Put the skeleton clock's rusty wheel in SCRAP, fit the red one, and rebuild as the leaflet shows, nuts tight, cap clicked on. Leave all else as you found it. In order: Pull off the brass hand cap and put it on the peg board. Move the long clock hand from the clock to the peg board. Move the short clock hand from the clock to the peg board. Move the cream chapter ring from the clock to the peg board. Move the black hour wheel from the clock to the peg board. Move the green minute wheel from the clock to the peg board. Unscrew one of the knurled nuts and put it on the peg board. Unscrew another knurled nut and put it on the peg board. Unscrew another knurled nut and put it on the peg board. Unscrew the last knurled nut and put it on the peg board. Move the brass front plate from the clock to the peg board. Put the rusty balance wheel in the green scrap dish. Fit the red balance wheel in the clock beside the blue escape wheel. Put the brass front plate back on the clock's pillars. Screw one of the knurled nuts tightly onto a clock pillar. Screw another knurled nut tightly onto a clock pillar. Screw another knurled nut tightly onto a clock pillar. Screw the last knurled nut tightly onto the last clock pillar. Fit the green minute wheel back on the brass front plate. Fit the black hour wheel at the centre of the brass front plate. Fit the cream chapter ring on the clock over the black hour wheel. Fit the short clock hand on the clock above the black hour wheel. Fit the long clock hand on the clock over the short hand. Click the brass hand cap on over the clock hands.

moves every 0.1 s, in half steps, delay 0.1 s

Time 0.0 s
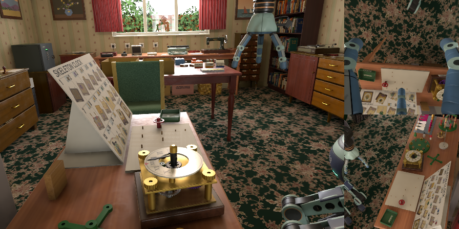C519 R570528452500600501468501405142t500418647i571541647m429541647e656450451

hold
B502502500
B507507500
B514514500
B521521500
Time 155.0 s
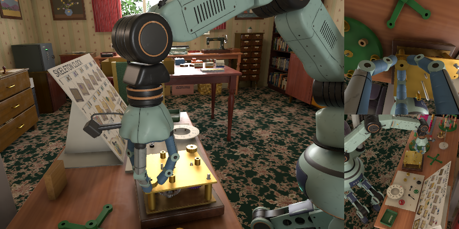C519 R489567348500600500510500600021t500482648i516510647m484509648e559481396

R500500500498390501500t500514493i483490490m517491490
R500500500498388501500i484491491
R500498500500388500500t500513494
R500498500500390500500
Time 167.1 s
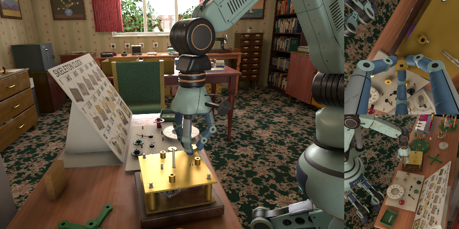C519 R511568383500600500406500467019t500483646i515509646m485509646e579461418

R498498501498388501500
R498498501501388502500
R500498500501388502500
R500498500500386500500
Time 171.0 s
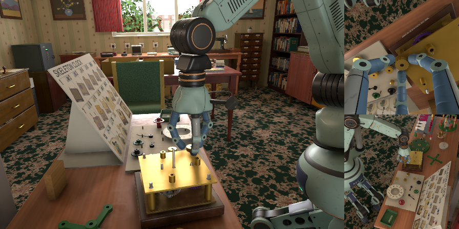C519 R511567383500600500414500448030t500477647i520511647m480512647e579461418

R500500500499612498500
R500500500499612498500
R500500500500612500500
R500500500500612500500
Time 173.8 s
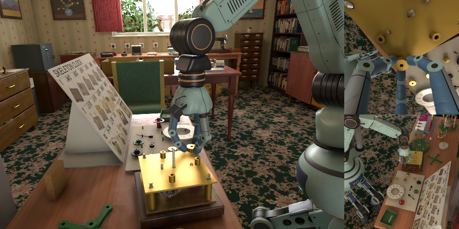C519 R511568383500600500433500575019t500483646i515509647m484508646e579461418

R500498500498386501500
R500498500498388501500
R500500500500386500500
R500498500501388502500
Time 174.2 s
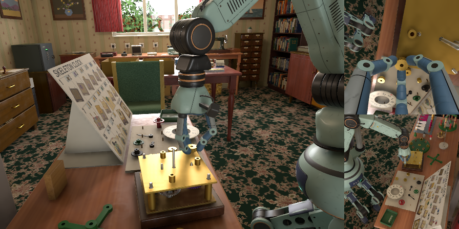C519 R511568383500600500400500499019t500483646i515509647m484509646e579461418

R500498500500386500500
R502498499500386500500
R500498500500386500500
R500498500498386501500
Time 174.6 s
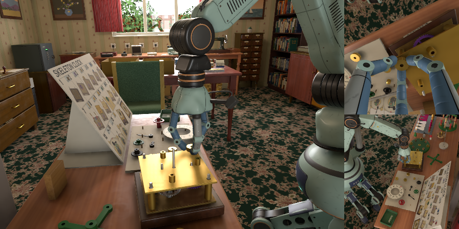C519 R511568383500600500434500425019t500483646i515509647m484509646e578461418

R500498500498388501500
R502498499500388500500
R502498499501386502500
R500498500498388501500
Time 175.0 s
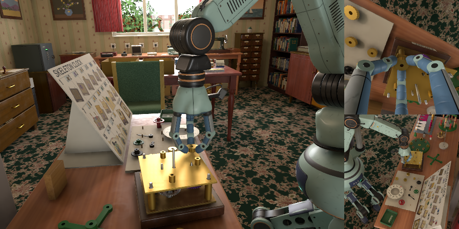C519 R511567383501600500513500401019t500483646i515509647m484509646e578461418

R501498502500388500500
R501498502500386500500
R500498500500388500500
R500498500498386501500
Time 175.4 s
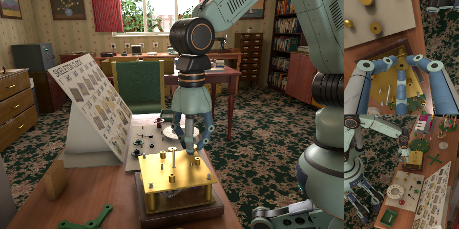C519 R511567383501600500583500444019t500482646i515509647m484509646e578461418

R500498500498388501500
R501498502499394503500
R500498500501434502500
R500498500500476500500
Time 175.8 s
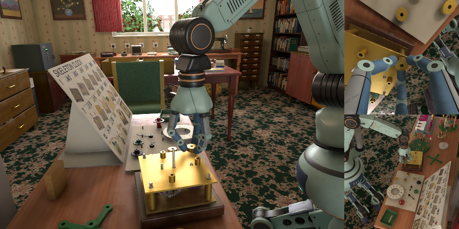C519 R511567383500600500597500523019t500483646i515509647m484509646e579461418

Rt500509496i488491493m512495494
Rt500507497i490492494m510496495
hold
hold
hold
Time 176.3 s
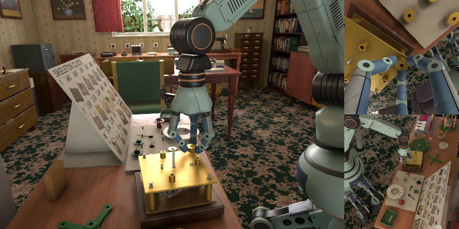C519 R511567383500600500594500533020t500482646i515509647m484509647e579461418

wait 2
R500498500500502500500t500504499i495496498m505498498
R500498500500504500500t500499500i499500500m501500500
R500498500500506500500t500498500i502501500m498501500
R501498502500516500500t500496500i503502500m496502500
R501500502500552500500i503502499
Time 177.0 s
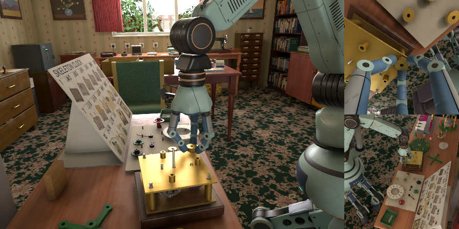C519 R511567383500600500595500530023t500480647i517510648m483510647e579461418

R500500500500590500500
R500500500502608499500i502501500
R500500500501612497500t500499500
R500500500499614498500i501500500
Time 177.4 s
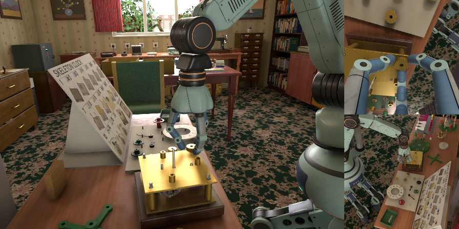C519 R511567383500600500597500474029t500478647i519511647m480511647e579461418

R500500500500612500500
R500500500500614500500
R500500500502614499500
R500500500502612499500
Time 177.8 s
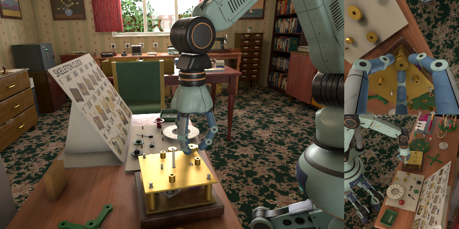C519 R511567383500600500544500410030t500477647i520511647m480512647e579461418

R499500498500612500500
R500500500500612500500
R500500500499612498500
R500500500499612498500
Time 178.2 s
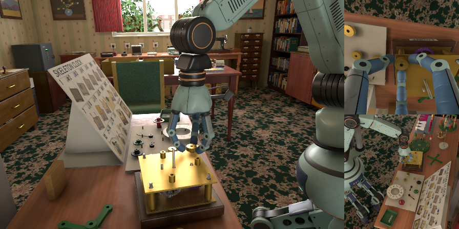C519 R511567383500600500462500407030t500477647i520511647m480512647e579461418

R500500500500614500500
R500500500502612499500
R500500500500612500500
R500500500500612500500
